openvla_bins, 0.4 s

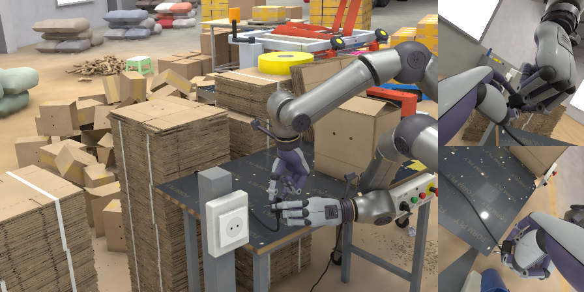R 153 137 1258, -33 94 4, 68 21 70, 8, tips 17 28 137, 24 73 138, 5 32 79, -11 28 70. L 156 162 1250, -84 12 53, 54 4 84, 8, tips 16 -29 136, 24 -74 138, 5 -32 87, -11 -28 77. Camera 696, -4 -94 -34

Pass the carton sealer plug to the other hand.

128 128 128 128 128 128 19 122 100 138 130 157 140 128 128 128 128 128 128 128 128 128 128 128 128 0 128 128 128 128 128 128 128 129 124 128 128 126
